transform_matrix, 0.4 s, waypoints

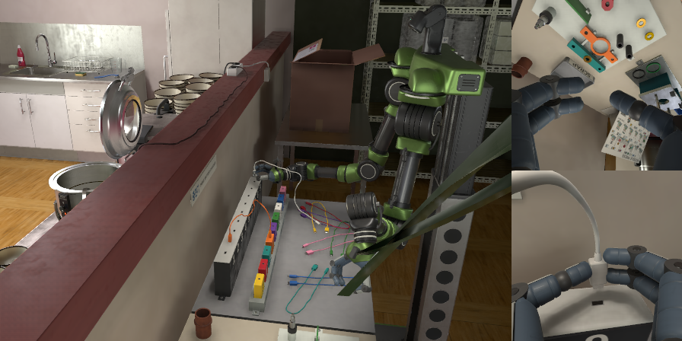R 713 -321 203, 99 -13 1, -13 -99 10, 11, tips 0 -13 126, 12 15 131, -12 15 130. L 293 656 293, 36 20 -91, -65 75 -9, 25, tips 0 22 129, 12 -20 131, -12 -20 131. Base. Camera 360 1747 1097, 15 -91 -39, -99 -17 1
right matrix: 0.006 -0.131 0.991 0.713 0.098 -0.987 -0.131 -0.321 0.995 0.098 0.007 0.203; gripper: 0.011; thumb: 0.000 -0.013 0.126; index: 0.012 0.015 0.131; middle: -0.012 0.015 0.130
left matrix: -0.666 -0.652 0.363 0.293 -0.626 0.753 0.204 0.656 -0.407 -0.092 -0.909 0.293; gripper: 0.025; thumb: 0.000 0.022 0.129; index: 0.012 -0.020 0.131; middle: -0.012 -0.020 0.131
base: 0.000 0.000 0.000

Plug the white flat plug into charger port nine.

right matrix: 0.031 -0.138 0.990 0.714 0.067 -0.988 -0.140 -0.321 0.997 0.071 -0.021 0.198; gripper: 0.000; thumb: 0.000 0.001 0.118; index: 0.012 0.001 0.123; middle: -0.012 0.003 0.124
left matrix: -0.666 -0.652 0.363 0.293 -0.626 0.753 0.203 0.656 -0.406 -0.092 -0.909 0.293; thumb: 0.000 0.021 0.130; index: 0.012 -0.021 0.131; middle: -0.012 -0.021 0.131
